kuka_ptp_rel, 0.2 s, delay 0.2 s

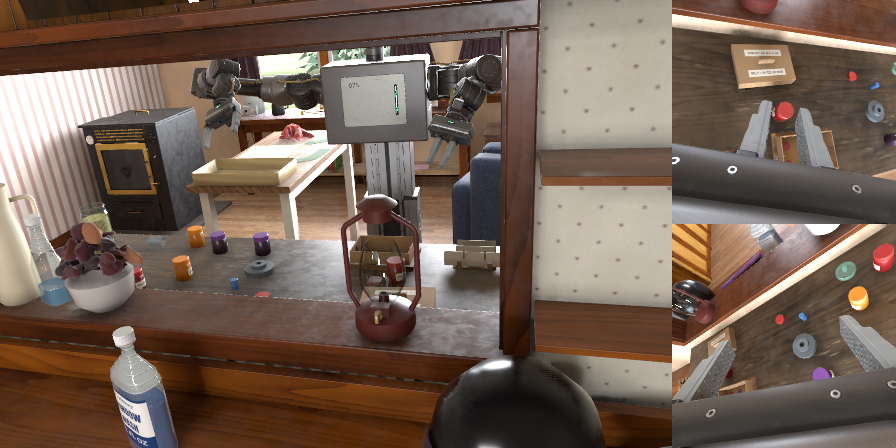R joints 42 98 -15 143 -61 -11 -20, 446 -427 391, 80 14 -58, -12 -91 -39, 110. L joints 97 56 -82 124 -62 -15 -42, 569 237 327, 61 -39 -69, -36 -91 19, 26. Torso joints 868. Camera 2032 355 753, -89 -25 -37, -23 97 -10

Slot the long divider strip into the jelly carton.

R: PTP_REL {A1 -0.07, A2 -0.08, A3 0.12, A4 0.01, A5 -0.10, A6 -0.02, A7 0.03}
L: PTP_REL {A1 0.83, A2 -2.77, A3 -2.63, A4 0.71, A5 -4.92, A6 -3.50, A7 11.84}
